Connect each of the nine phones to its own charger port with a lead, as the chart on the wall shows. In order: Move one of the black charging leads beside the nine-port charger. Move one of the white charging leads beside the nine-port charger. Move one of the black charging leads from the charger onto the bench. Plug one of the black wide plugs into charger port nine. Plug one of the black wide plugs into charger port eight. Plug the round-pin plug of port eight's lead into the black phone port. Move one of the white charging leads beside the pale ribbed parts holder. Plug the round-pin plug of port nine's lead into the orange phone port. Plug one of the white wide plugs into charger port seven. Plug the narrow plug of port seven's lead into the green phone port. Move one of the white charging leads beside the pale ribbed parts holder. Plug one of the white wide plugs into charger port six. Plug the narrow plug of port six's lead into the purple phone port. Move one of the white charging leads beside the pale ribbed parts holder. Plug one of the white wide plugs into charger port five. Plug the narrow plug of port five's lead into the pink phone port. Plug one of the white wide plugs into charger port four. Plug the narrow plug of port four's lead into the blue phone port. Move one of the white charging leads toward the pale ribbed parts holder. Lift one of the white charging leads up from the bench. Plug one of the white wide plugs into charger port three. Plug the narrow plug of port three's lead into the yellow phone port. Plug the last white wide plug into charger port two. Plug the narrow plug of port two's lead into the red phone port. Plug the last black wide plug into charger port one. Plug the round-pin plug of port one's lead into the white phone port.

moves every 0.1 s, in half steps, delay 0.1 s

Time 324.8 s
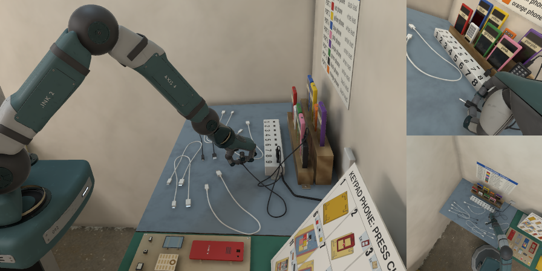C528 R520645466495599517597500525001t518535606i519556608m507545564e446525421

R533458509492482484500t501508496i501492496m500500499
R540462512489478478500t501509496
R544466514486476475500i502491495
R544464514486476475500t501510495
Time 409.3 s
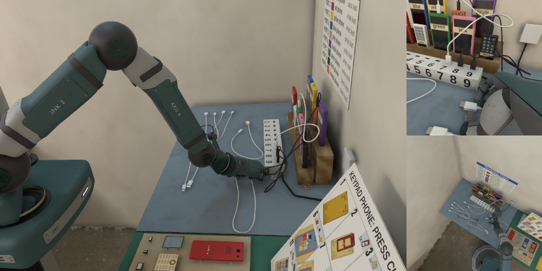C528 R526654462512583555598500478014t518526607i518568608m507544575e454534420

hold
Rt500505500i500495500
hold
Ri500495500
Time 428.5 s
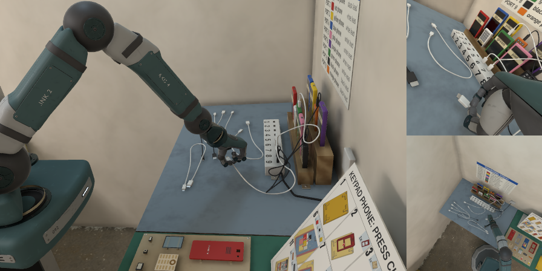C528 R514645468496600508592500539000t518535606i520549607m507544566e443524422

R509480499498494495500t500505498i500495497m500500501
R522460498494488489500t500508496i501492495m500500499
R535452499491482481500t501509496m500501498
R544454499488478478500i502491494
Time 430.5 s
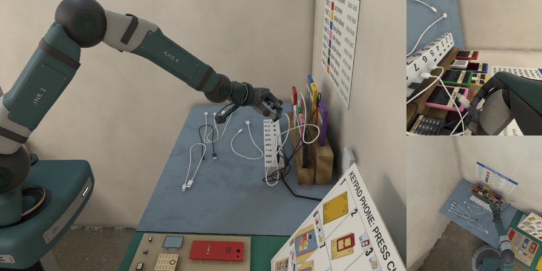C528 R553605467575563481535487593000t518536607i519549608m507545563e442520418

R532464502478486469500t502513493i503488491
R530466501475488470500t501511494i502489492m500501499
R529466503475488470500t501510495i502490493
R531466504475490470500
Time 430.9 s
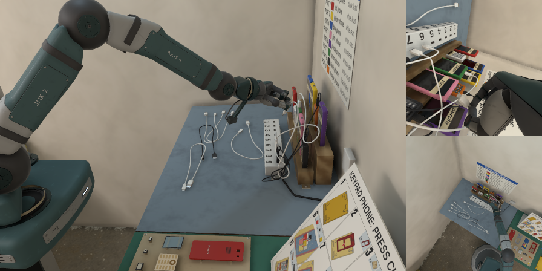C528 R560597468588543479524497597000t518536607i520549608m507545562e443521418

R530468501475490470500t501511494i502489492
R530470501475492470500t501510495i502490493m500499501
R530470501476492469500
R530472501474494470500
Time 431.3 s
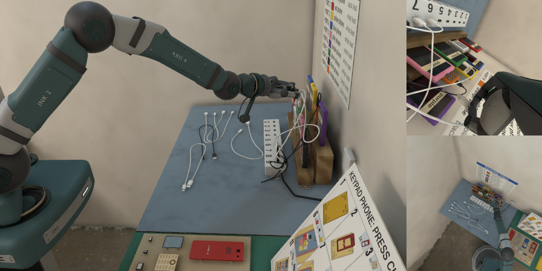C528 R566589469596520480518509598000t518536607i519549608m507545562e445524419

R530474501474496470500
R532474500475496470500
R539486499480498475500t501511494i502489492
R545498497484500481500t501510495i502490493
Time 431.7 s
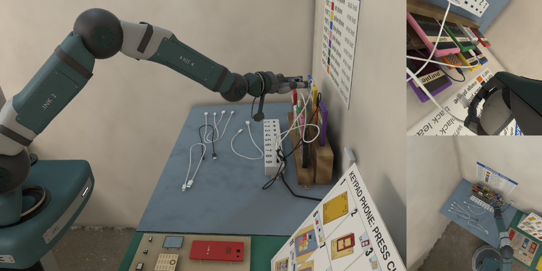C528 R573583469598496482519523595000t518536607i519549608m507545563e448527420

R541512495491502490500t501511494i502489492
R533522494t501510495i502490493
R519526497498502499500
R510526497
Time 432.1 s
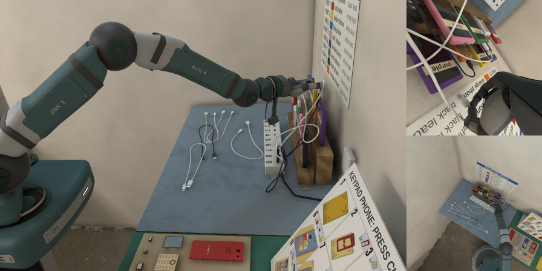C528 R581586468597489481522527594000t518536607i519549608m507545563e454534421

R504516500
hold
hold
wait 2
R496504498
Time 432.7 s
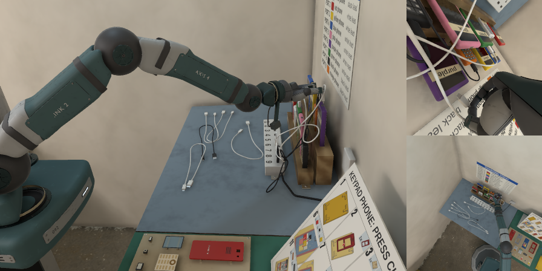C528 R582588468597488481522528594000t518536607i519549608m507545563e455537421

R494508498
R496510498
R498510499
R500508500
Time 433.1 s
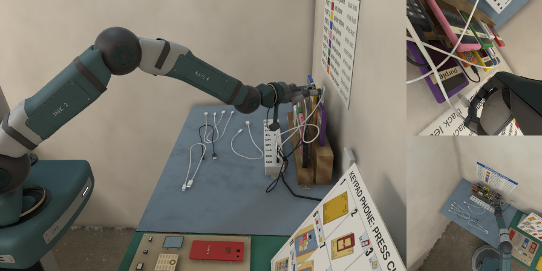C528 R581590468597488481522528594000t518536607i519549608m507545563e455537421

hold
hold
hold
R499502502
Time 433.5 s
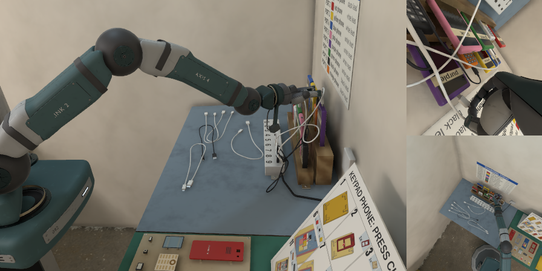C528 R581591468597488481522528594000t517536607i519549608m507545563e456538421

R500502504t502512493i503488491
R501502507t502514492i503487490
R502502505503500499500t502513492
R500502500512500498500t502514492
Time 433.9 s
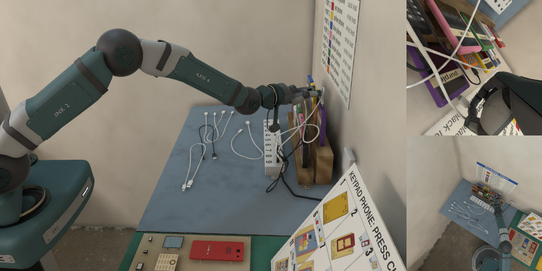C528 R581591469597488481522528594000t517536607i519549608m507545563e456538422

R498500495520502498500t502516490i503485488
R497500490525502497500t503518489i504484487
R497500490528502496500t503519487i504482485
R497502490528500496500t503520487i504482484
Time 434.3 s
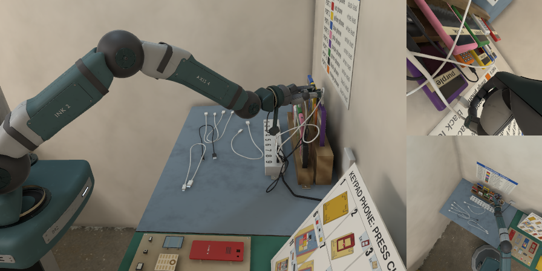C528 R581590467597489479523514596000t517536607i519549608m507545563e456539422

R499504491526500495500
R501508492516500498500
R500510494
R500512496502500501500
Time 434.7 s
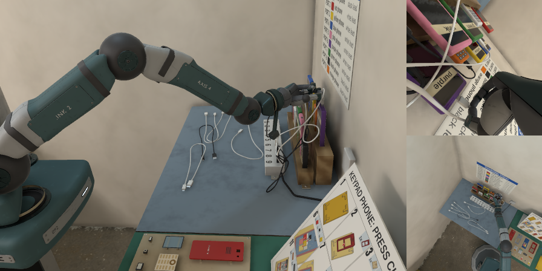C528 R581590466597490477523499597000t517536607i519549608m507545563e457540421

R501512498
hold
hold
R502514496
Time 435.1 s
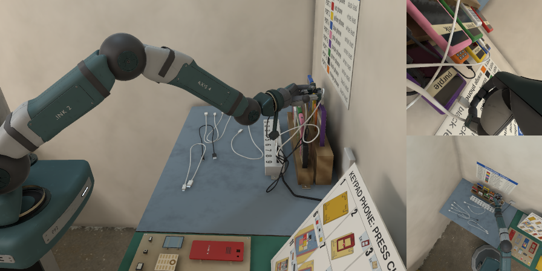C528 R581590466597490477523499597000t517537607i519550608m507545563e458541421

R502518496
R502522496
R502524496
R502528496
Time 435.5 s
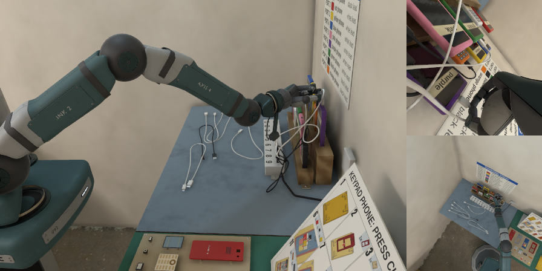C528 R581591466597490477523498597000t516537607i519550609m507545563e458541421

R502528496
R503522497
hold
hold
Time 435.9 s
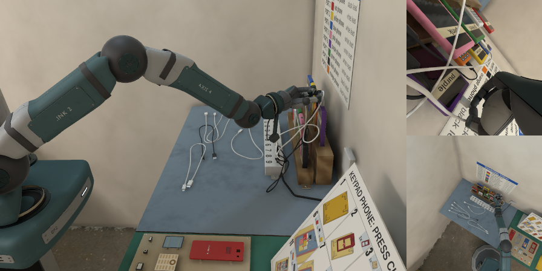C528 R581592465597489476523498597000t516537607i519550609m507545563e458542421

R501514498t504517489i504484486m500500501
R500508500t503508496i501495494m500498503
R500506500t502498500i499509499m500500506
Rt502493500i499514500m500499507
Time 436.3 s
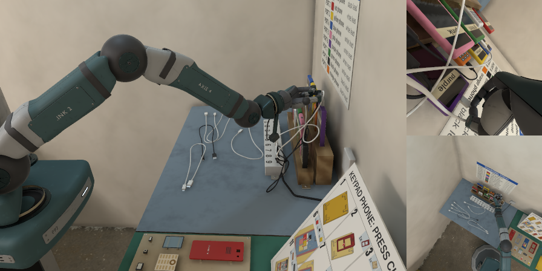C528 R581592465597490477523499597000t516537607i519551608m507544565e458541421

Rt502491501i498514500
Rt501493500i499508500m499500502
Rt501495500m499500504
R498498499t500499500i500499500
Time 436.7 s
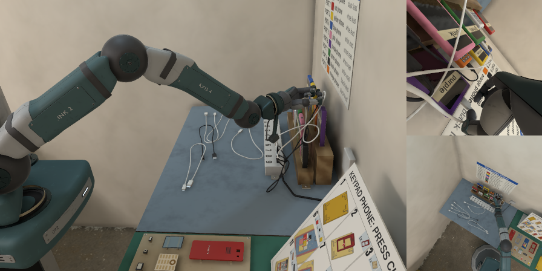C528 R581592465597491477523499597009t518529607i518565608m506543571e458541421

R483494504t500501500m500500502
R466488508500498500500m500500501
R450484512500496500500
R437484515500494500500
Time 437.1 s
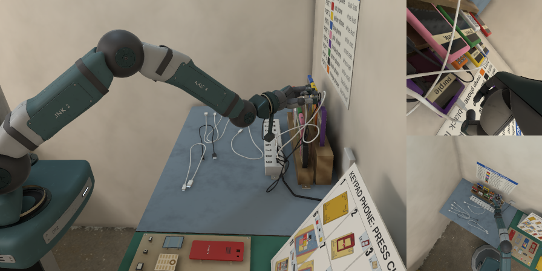C528 R576591466597490478522499598009t518530607i518564608m506543574e456539421

R427488520502492501500
R420492521502492505500
R414508531508490516500
R412528540514488529500
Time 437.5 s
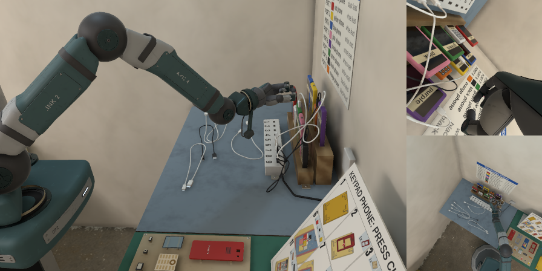C528 R561589471598493483517498599008t518530607i518564608m506543574e449529422

R413546549519488543500
R415558554521490550500
R414562557519492553500
R414562557519494553500
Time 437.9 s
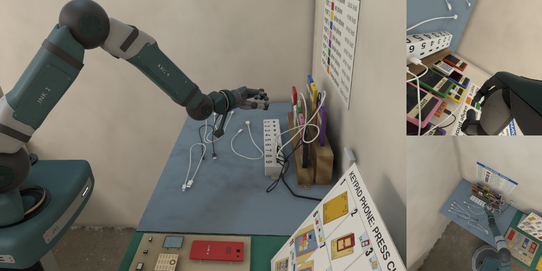C528 R543600481597525493510489599008t518530607i518564608m506543574e441522424

R412562557517496553500
R414560557515498554500
R414560557513500553500
R414560557511502552500
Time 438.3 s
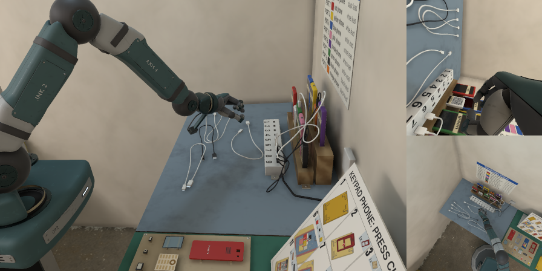C528 R525614493581559499514482597008t518530607i518564608m506543574e435520427

R413562559507504552500
R413562559505506552500
R411562559503510551500
R411562559502512548500
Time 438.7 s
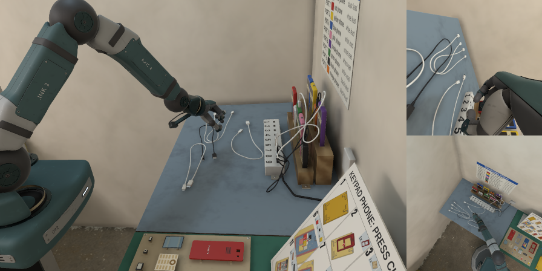C528 R507628504555584500524484596008t518530607i518564608m506543574e432521433

R414560557500512548500
R417556555497514544500
R427548546496512537500
R444538537496510526500
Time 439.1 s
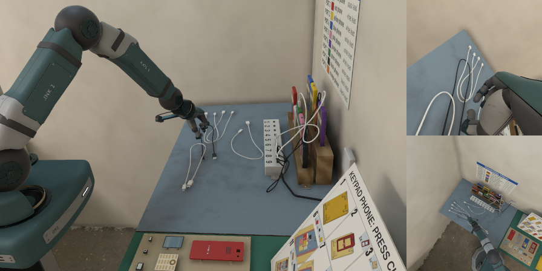C528 R489641515525597495537495593008t518530607i518564608m506543574e430526441

R467522523498506514500
hold
hold
hold
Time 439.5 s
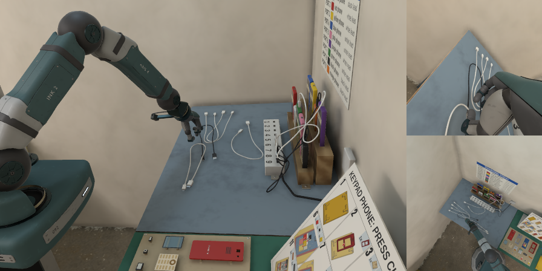C528 R483645519516599493541500591008t518530607i518564608m506543574e429529445

hold
hold
R501514507496490494500t500501499i500498499
R503528514495482487500t500505498i501494498m500501498
R503534514496482488500t500502499i501498499m500501500
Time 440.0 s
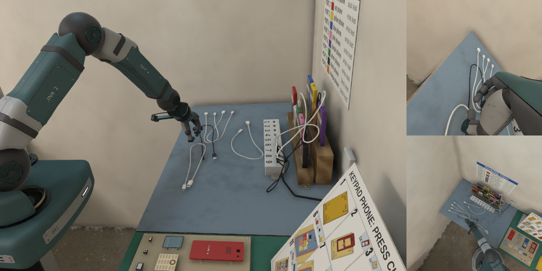C528 R483647520519598492536500593007t518531606i518563608m506543574e430530446

R503528508497490490500t500506498i501494498m500500498
R503524503500494496500t500499501i500502501m500500502
R502522501i499502501
R500524500
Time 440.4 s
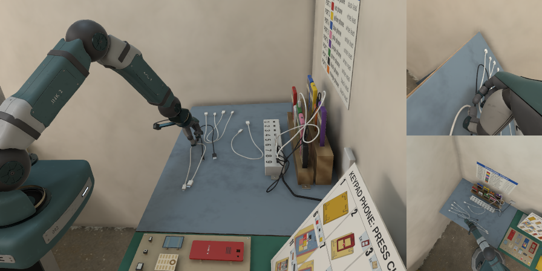C528 R484653521525597493530500596002t518534605i519560607m506543573e431535449

R498520499500500500500
R498514499
Rt500499501
Ri500501502
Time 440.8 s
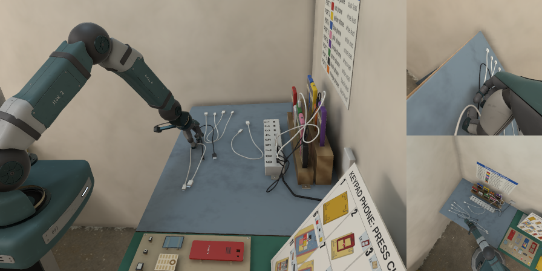C528 R484654522525597493530499595005t517532605i518561606m506543574e432537450

hold
Rt500504501i500497502
hold
Ri500497502
Ri500496501
Rt500502500
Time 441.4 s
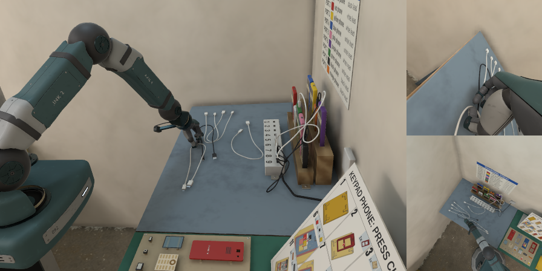C528 R484654522525597494530499595001t517536606i518559607m506543574e432537450

Ri500496501
Rt500497500i500496501
hold
Ri501496501
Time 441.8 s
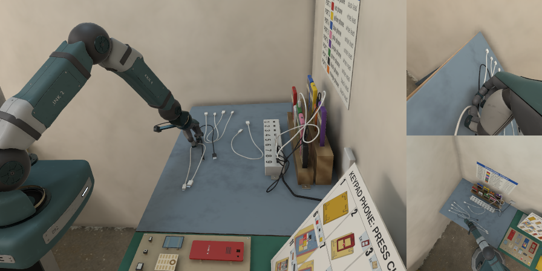C528 R484654522525597494530499596000t517536606i519556607m506543574e432537450

Rt501500500i500500501
Rt501503499i500499499m500500498
Rt501506498i500497499m500500497
Ri501496499m500500497
R500512494m500500497
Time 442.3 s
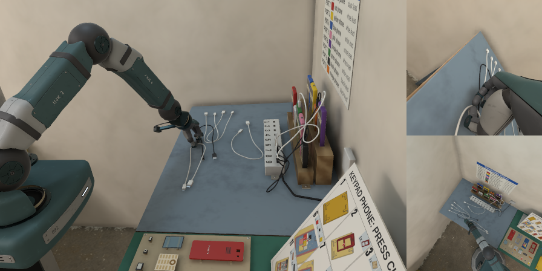C528 R484654522525597494530499596000t518537605i519555606m506544573e432537450

Rt500502499m500500497
Rt500502499i500497500m500500497
Rm500500497
Rm500500497
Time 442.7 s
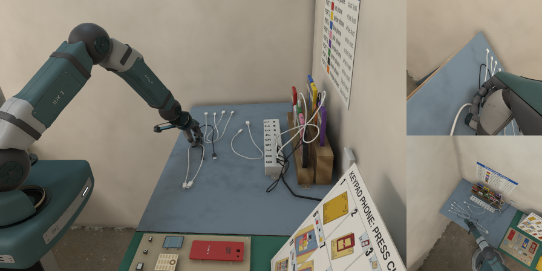C528 R484654522525597493530499596000t518539604i519553605m506544569e432537450

Rm500500497
R500504494m500500497
R500496494t500503499m500500497
R500490494m500501498
